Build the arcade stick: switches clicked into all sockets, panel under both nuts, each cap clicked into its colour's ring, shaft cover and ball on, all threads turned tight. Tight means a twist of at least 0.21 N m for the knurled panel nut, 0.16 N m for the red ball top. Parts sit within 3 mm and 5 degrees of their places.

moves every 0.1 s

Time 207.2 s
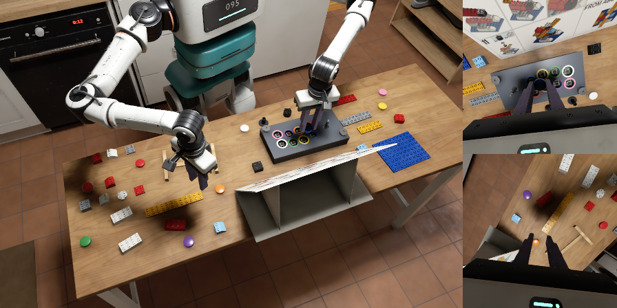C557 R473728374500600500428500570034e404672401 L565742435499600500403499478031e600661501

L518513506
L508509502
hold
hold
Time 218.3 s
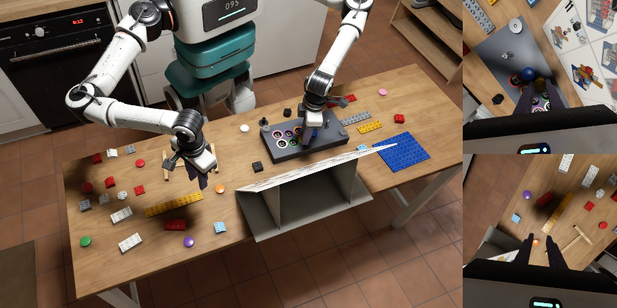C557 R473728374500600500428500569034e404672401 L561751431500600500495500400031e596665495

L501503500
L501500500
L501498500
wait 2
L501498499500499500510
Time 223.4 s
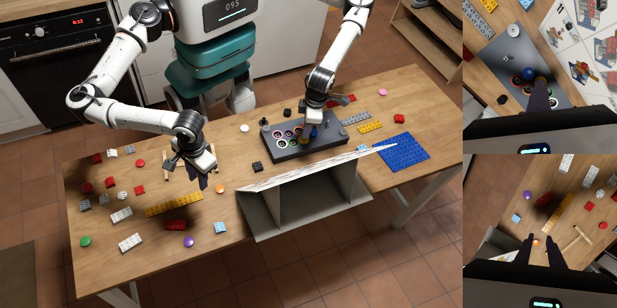C557 R473728374500600500428500569034e404672401 L561748431500600500488500401000e596663495

L500506500
L500507500
L500507500
L500509500
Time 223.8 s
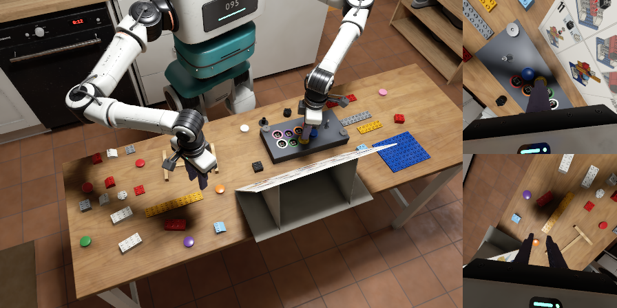C557 R473728374500600500428500569034e404672401 L561749431500600500488500401000e596663495

L500510500
L500509500
L500506500
L500502500
L500497500
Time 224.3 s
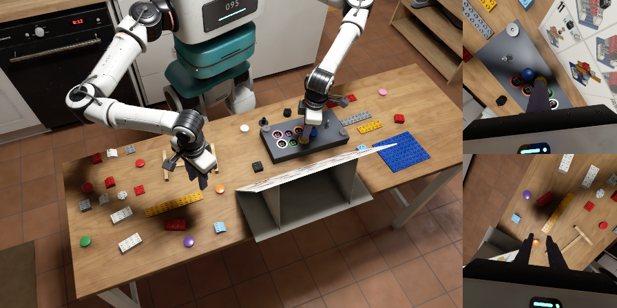C557 R473728374500600500428500569034e404672401 L561749431500600500488500401000e596663495

L500493500
L500490500
L500492500
L500496500
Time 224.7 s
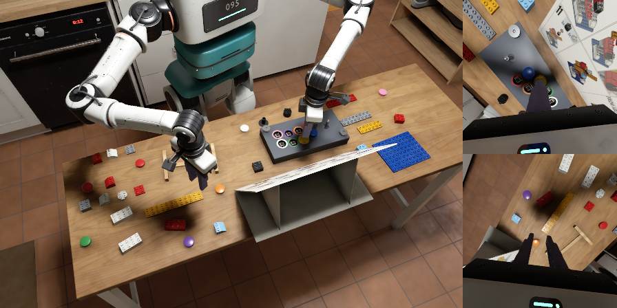C557 R473728374500600500428500570034e404672401 L561746431500600500488500401000e596662495

hold
hold
L490492504500500500540
L477486508500500500540
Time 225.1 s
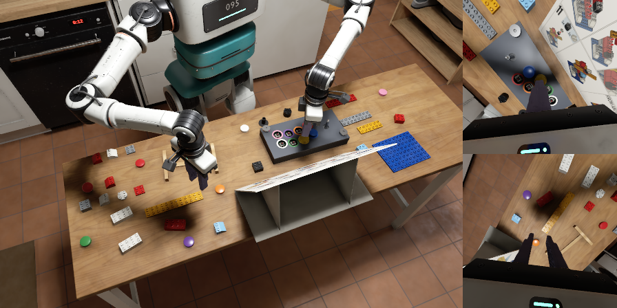C557 R473728374500600500428500570034e404672401 L560744432500600500488500401000e596661495

L462490513500500500540
L450497518500500500540
L444501521500500500524
L443503521
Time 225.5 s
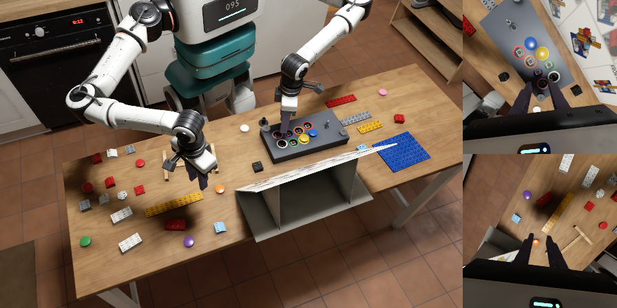C557 R473728374500600500428500569034e404672401 L539742439500600499488500401043e592660490

L443505521
L445506521
L452513519e474507478
L461520515e477510482
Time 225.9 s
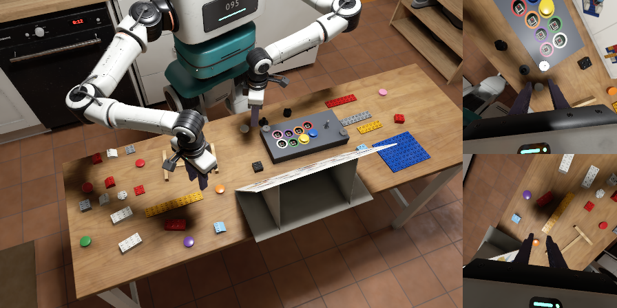C557 R473728374500600500428500570034e404671401 L516745448501600500488500401043e581662480

L476523508
L490522503
L497513501
hold
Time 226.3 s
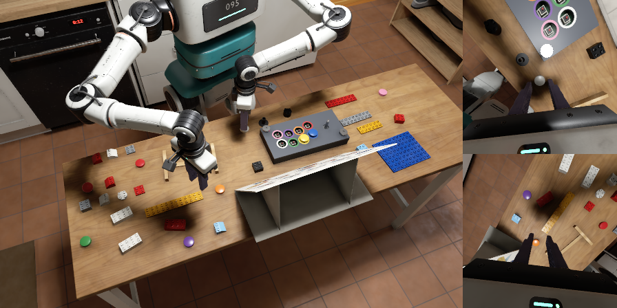C557 R473728374500600500428500569034e404672401 L509754450500600500488500401043e576667477

hold
hold
L505487498
L512474495500499500494
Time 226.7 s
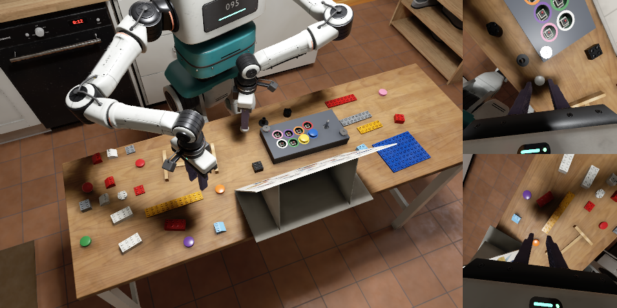C557 R473728374500600500428500569034e404672401 L510750450500600500488500401043e577665477

L527475490
L541482485500498500500
L550488481500497500500
L555494480
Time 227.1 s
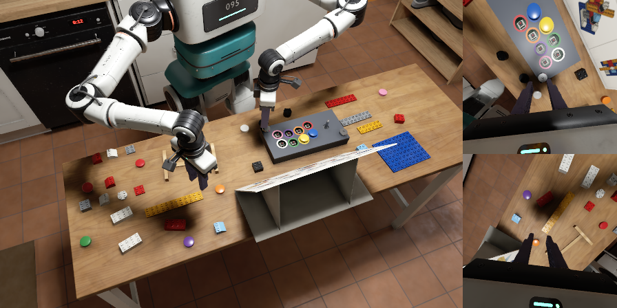C557 R473728374500600500428500570034e404672401 L529742443500600500491500400037e587660485

L557497479501498500500
L557497478500497500500
L554499480
L548503482500498499500
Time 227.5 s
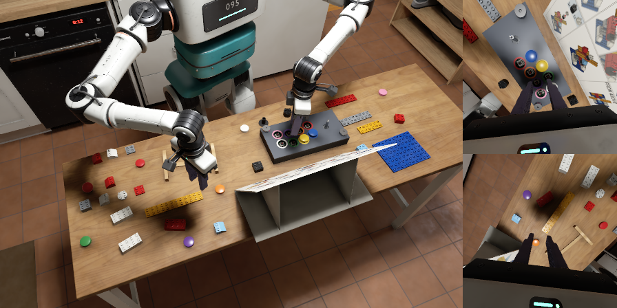C557 R473728374500600500428500570034e404672401 L554742434499600500494500400037e595660494

L534509487500498499500
L519513493
L508509497
hold
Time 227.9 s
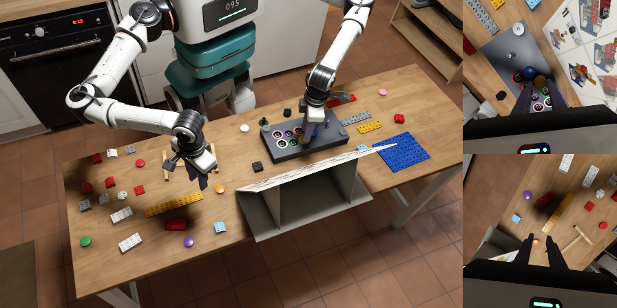C557 R473728374500600500428500570034e404672401 L561746431499600500496500400037e596662496

L500500500
L500500500
hold
L500502500
L500505500
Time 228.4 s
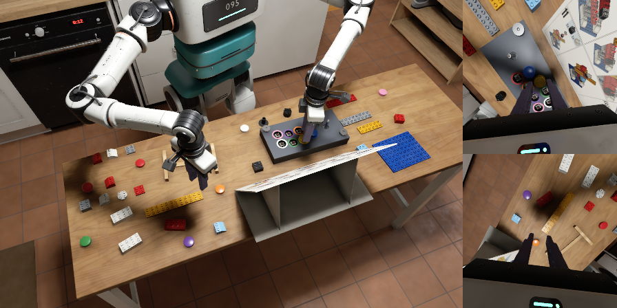C557 R473728374500600500428500570034e404672401 L561746431500600500496500400037e596662496

L500508500
L500509500
L500508501
L500506500
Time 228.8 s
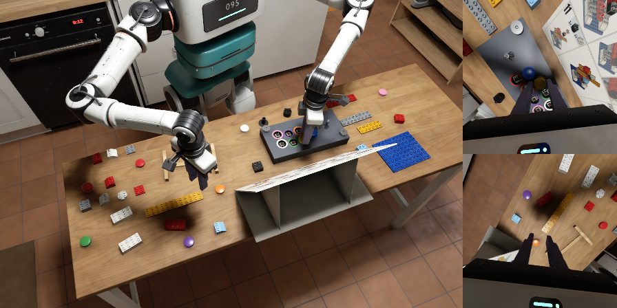C557 R473728374500600500428500569034e404672401 L561749431500600500496500400037e596664495

L500504500
L500503500
hold
hold
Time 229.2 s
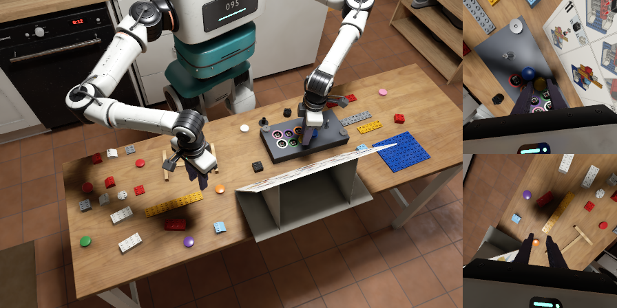C557 R473728374500600500428500569034e404672401 L561751431500600500496500400037e596665495

L500500500500499500463
hold
L500500500500500500500
hold
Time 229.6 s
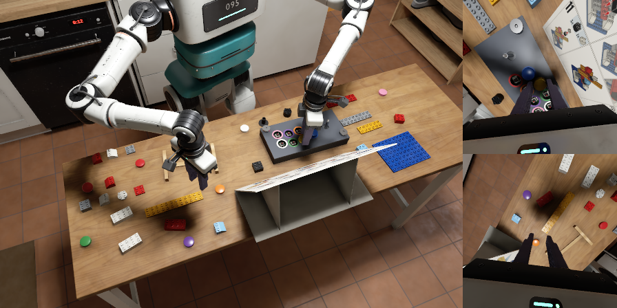C557 R473728374500600500428500569034e404672401 L561751431500600500496500400032e596665495

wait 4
L500501500
L500502500
L500504500
L500507500
L500509500
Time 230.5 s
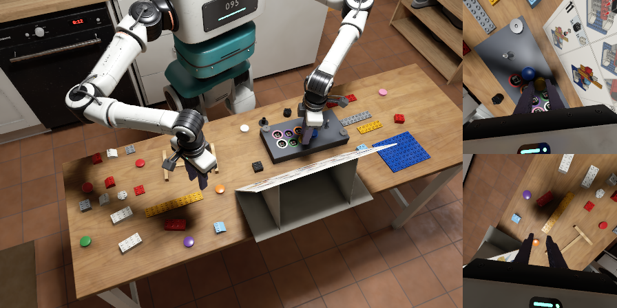C557 R473728374500600500428500569034e404672401 L561751431500600500496500400031e596665495

L500511500
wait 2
L500508500
L500504500
L500502500
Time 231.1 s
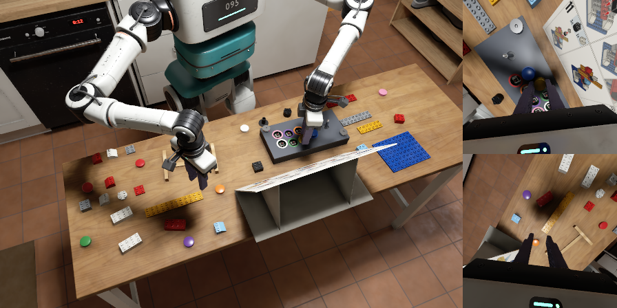C557 R473728374500600500428500570034e404672401 L561751431500600500496500400031e596665495

L500500500
hold
L500499500
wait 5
L500498500
hold
hold
hold
L500497500
hold
hold
L500497500500500500510
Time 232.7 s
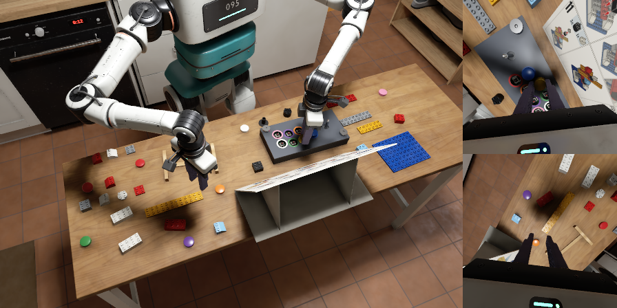C557 R473728374500600500428500569034e404672401 L561751431500600500496500400031e596665495

L500497500500500500506
hold
hold
hold
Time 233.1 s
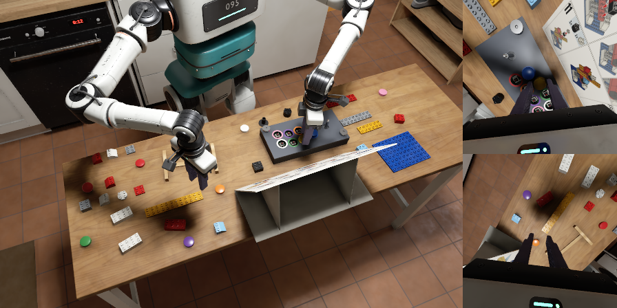C557 R473728374500600500428500569034e404672401 L561750431500600500496500400037e596664495

hold
L498496501
L495486502
L485482505
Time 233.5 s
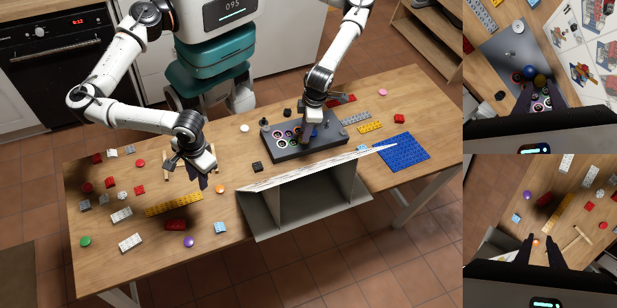C557 R473728374500600500428500569034e404672401 L560746431500600500496500400037e596663495

L470486512500501500500e497489494
L458492516500502500506
L451497518500502500500
L449500519501502500500
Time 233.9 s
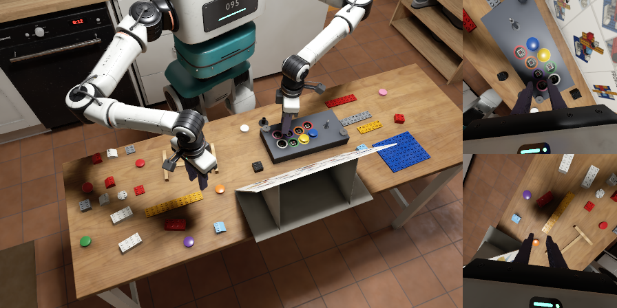C557 R473728374500600500428500570034e404672401 L541743439500600499494499400038e593660492

L448501519501502500500
L448502519500502500500
L449503519500502501500
L454508517501502501500
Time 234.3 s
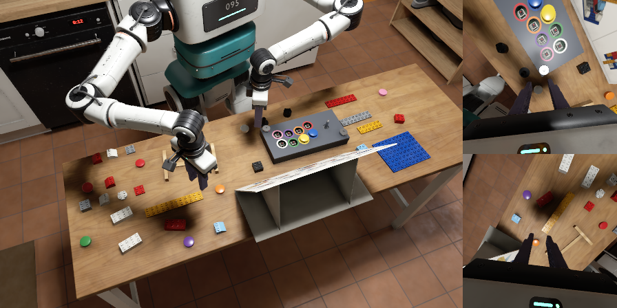C557 R473728374500600500428500569034e404672401 L518744447500600500491500400043e584661482

L464516513500502501500
L476520509500502501500
L488521505
L496515501500501500500
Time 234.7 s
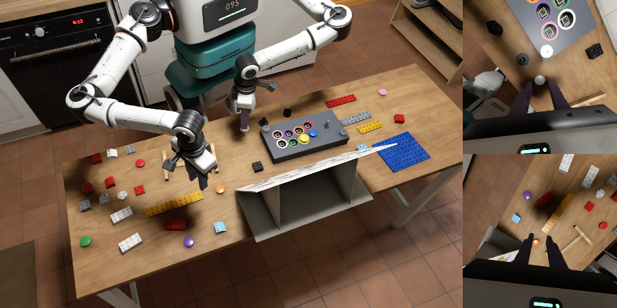C557 R473728374500600500428500569034e404672401 L509753450500600500489500401043e577666477

L499507500
hold
hold
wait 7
L500501500
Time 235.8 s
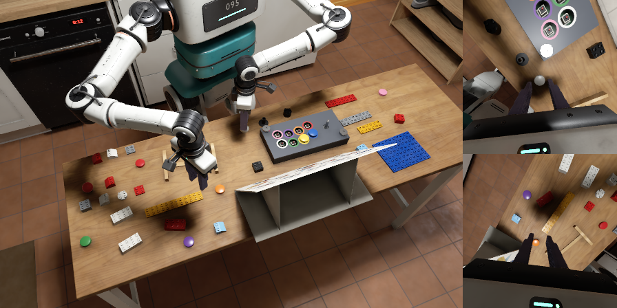C557 R473728374500600500428500570034e404672401 L509754450500600500488500401043e576667477

hold
hold
hold
L501507501
L501514501
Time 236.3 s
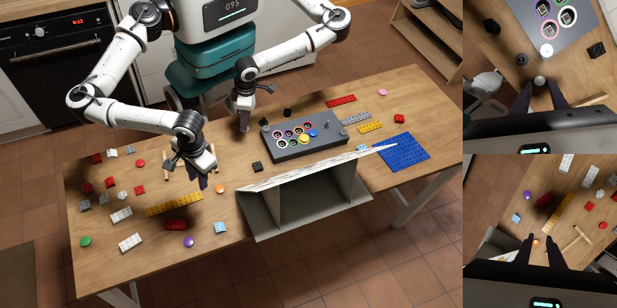C557 R473728374500600500428500570034e404672401 L509755450500600500488500401043e576668477

L501516500
L500514500
L500510500
L500506500
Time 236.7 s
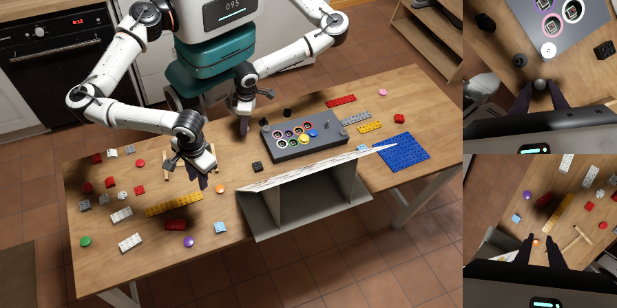C557 R473728374500600500428500570034e404672401 L509761450500600500488500401043e576672477

hold
hold
L500500500500500500460
L500500500500500500460
L500500500500500500460
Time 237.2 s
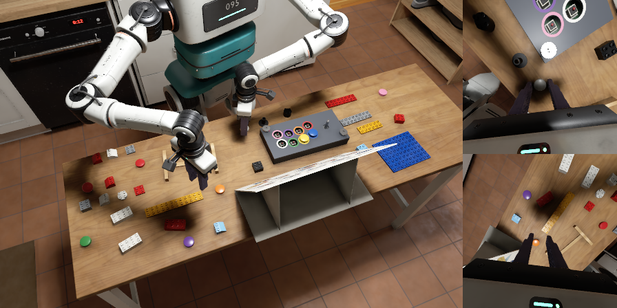C557 R473728374500600500428500569034e404672401 L509762450500600500488500401033e576672477

hold
L500500500500500500490
L500500500500500500490
L500500500500500500490
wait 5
L500485500
L501470499e505479500
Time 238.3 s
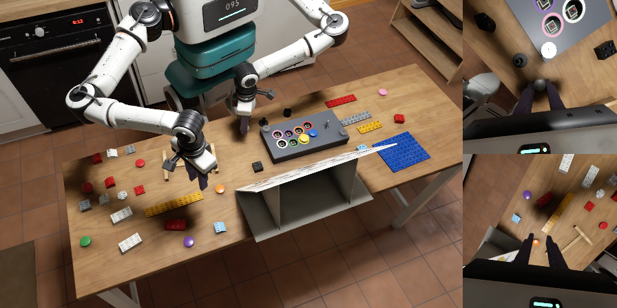C557 R473728374500600500428500569034e404672401 L509759450500600500488500401031e576671477

L506464497
L512465492
L523474483
L534485475
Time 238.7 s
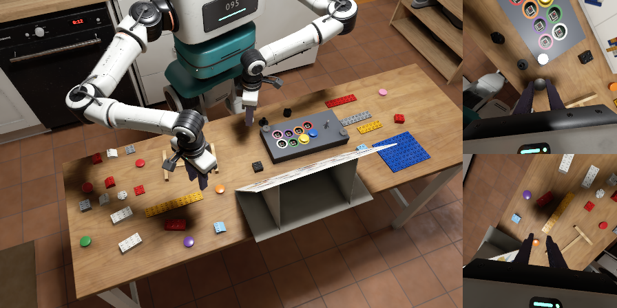C557 R473728374500600500428500570034e404672401 L515745446500600500488500401031e580661479

L542491470
L545495467
L543498469
L538501473
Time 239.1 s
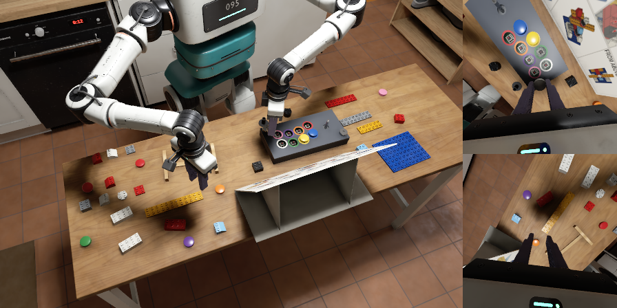C557 R473728374500600500428500569034e404672401 L534742432499600501488501401031e586660484

L526508481
L514513490
L506509496
hold
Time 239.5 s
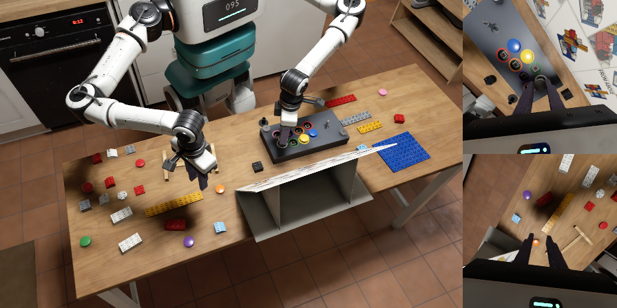C557 R473728374500600500428500570034e404672401 L542746427500600500488500401031e587663485

hold
hold
L500505499
L499510498
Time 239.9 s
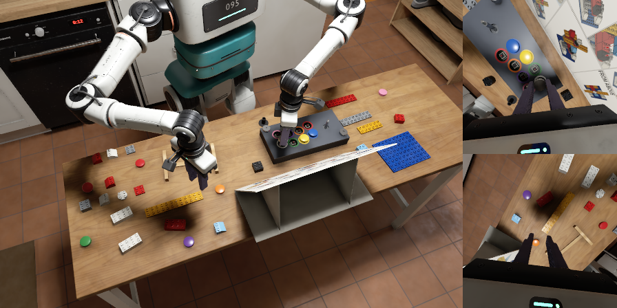C557 R473728374500600500428500570034e404672401 L542747427500600500488500401031e587663485

L499510499
L500508500
L500507500
L500507500
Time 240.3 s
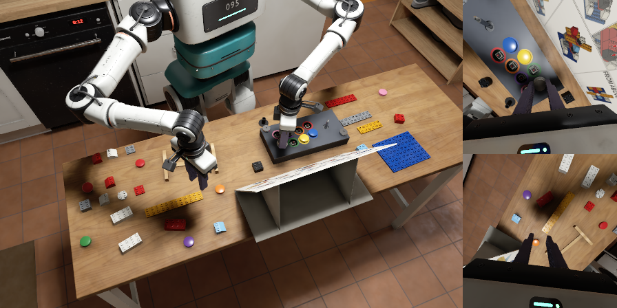C557 R473728374500600500428500569034e404672401 L542751427500600500488500401031e586665484

L500507500
L500507500
L500509500
L500510499
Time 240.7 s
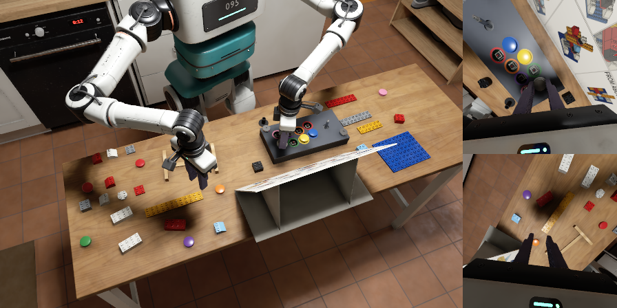C557 R473728374500600500428500569034e404672401 L542751427500600500488500401031e586666484

hold
hold
L500507500
L500503500
L500501499
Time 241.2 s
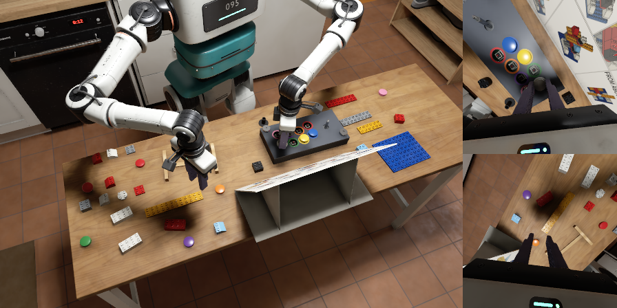C557 R473728374500600500428500569034e404672401 L542751427500600500488500401031e586666484

L500499499
L500498499
hold
hold
L500498499499501500510
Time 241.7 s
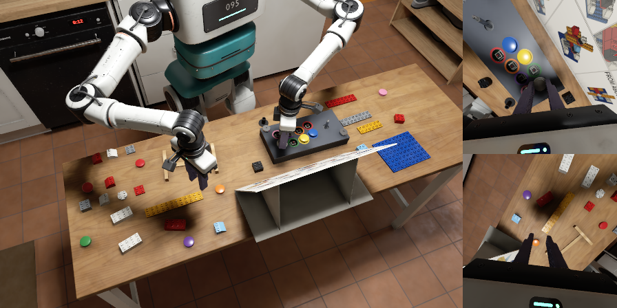C557 R473728374500600500428500570034e404672401 L542751427500600500488500401031e586666484

L500498499500500500506
L500498499500500500500
hold
hold
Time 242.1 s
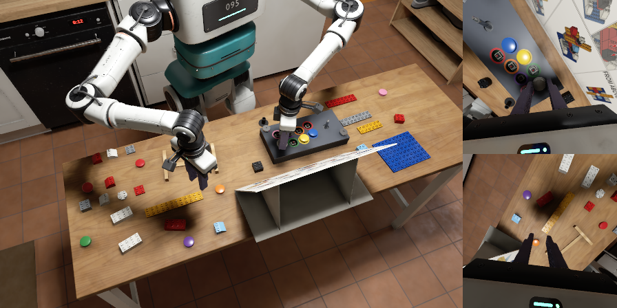C557 R473728374500600500428500570034e404672401 L542751426500600500487500401037e586665484

hold
L501494502
L503481503
L511473507500500500506
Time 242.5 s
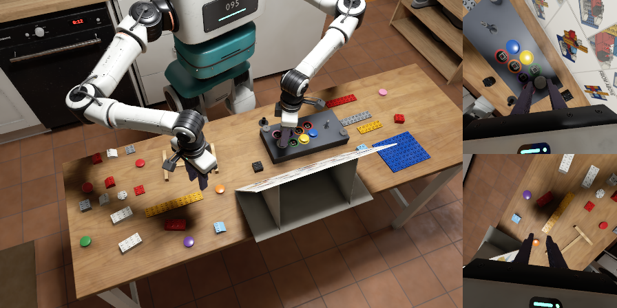C557 R473728374500600500428500569034e404672401 L543745427500600500487500401037e587663485

L523475515500501500500
L536482523
L545490529501502501500
L549496531e528494543
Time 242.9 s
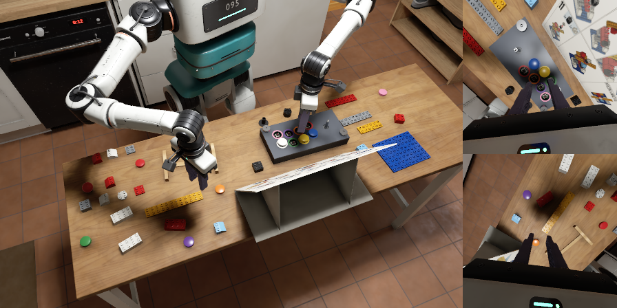C557 R473728374500600500428500569034e404672401 L560738438499600500485499401043e598658498

L550500532501502500500e525495546
L550501532500503499500e521497547
L550501532501503499500
L550500532501502500500
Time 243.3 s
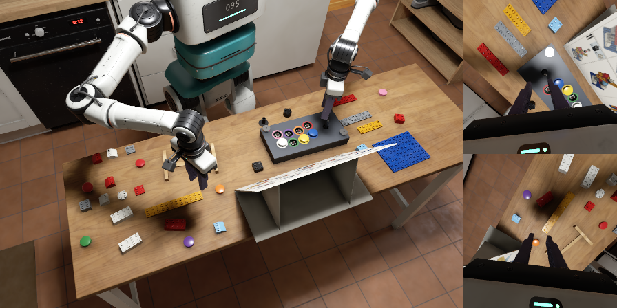C557 R473728374500600500428500570034e404672401 L582738452500600500481499402043e608657519

L550500532501502500500
L550501532501503499500
L550501532
L550502532500502500500e501499536
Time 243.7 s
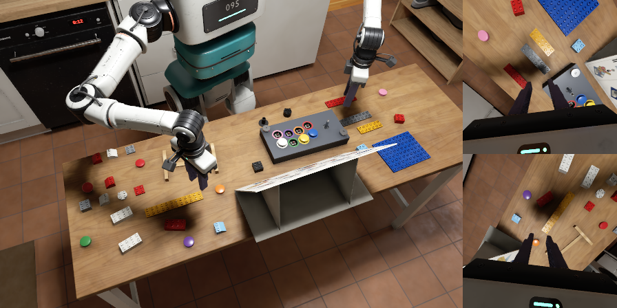C557 R473728374500600500428500570034e404672401 L604739467500600500478500402043e611658538

L550504532500503500500
L550506531
L549509532501502499500
L549511531500503499500
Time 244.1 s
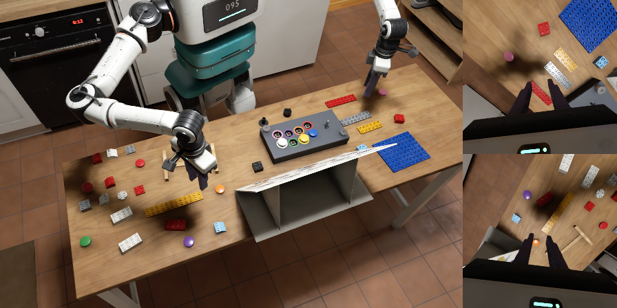C557 R473728374500600500428500570034e404672401 L626742481499600500474500403043e610659552

L549514531
L546517530500502500500
L541519527
L533519520501502499500e500502498
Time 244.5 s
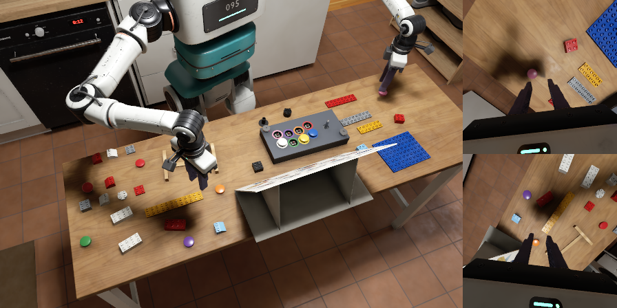C557 R473728374500600500428500570034e404672401 L646750494499600500472499404043e609662556

L521518513
L510514506
L504507502
hold
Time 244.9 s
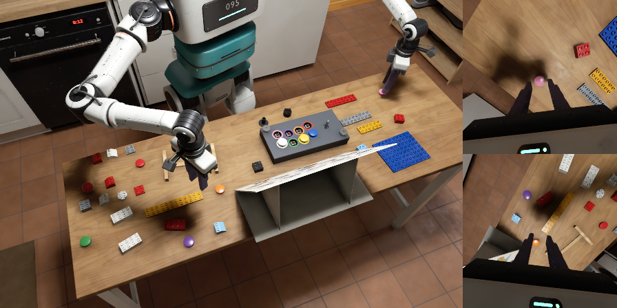C557 R473728374500600500428500569034e404671401 L650754496499600500470500404043e610663555

hold
hold
hold
L500506500
L500512500
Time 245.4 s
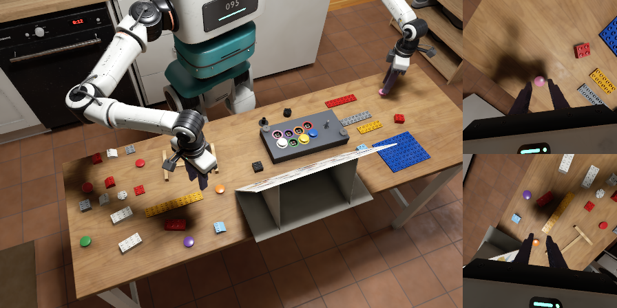C557 R473728374500600500428500570034e404671401 L650755496500600500471500404043e610664554

L501514500
L501513500
L500510500
L500506500
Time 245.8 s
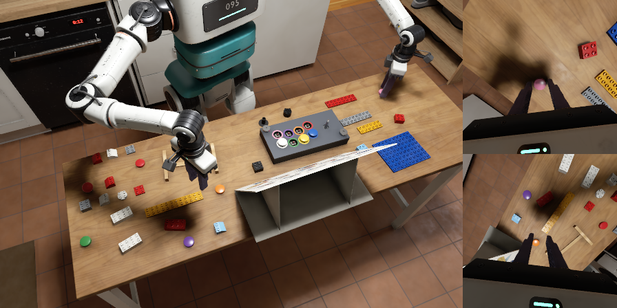C557 R473728374500600500428500569034e404671401 L650760496499600500470500404043e610665553

L499503500
hold
hold
L501500500499500500460
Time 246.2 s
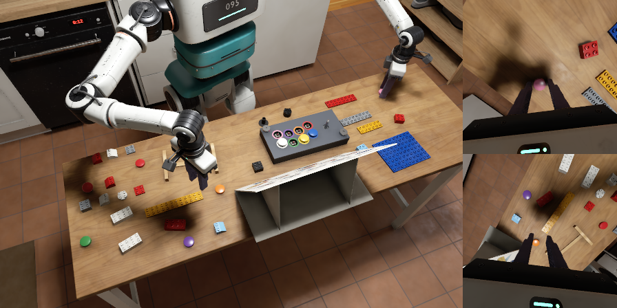C557 R473728374500600500428500569034e404671401 L650761496500600500470500404043e610666553

L501500500499500500460
L500500500500500500460
hold
L500500500500500500468
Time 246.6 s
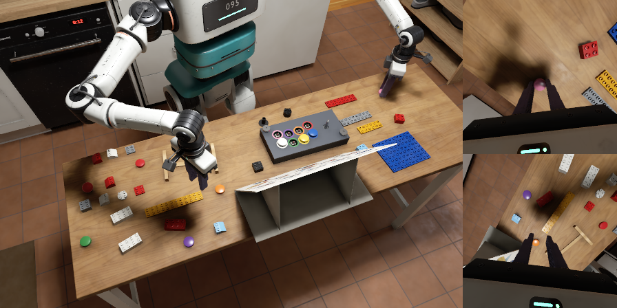C557 R473728374500600500428500570034e404671401 L650762496500600500470500404031e610666553

L500500500
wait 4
L500485500
L497471500
L484469499
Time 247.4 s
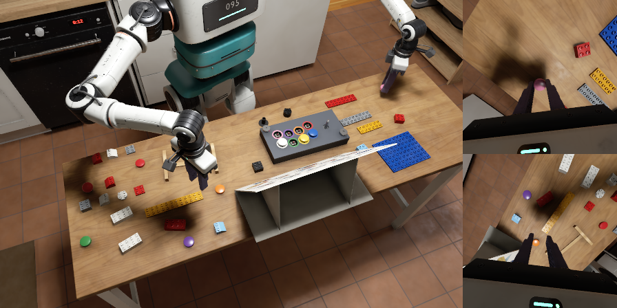C557 R473728374500600500428500569034e404671401 L648753496500600499471499404031e609664555

L469473496501501500500
L455479495501503500500
L446483494500504501500
L442486492500504501500
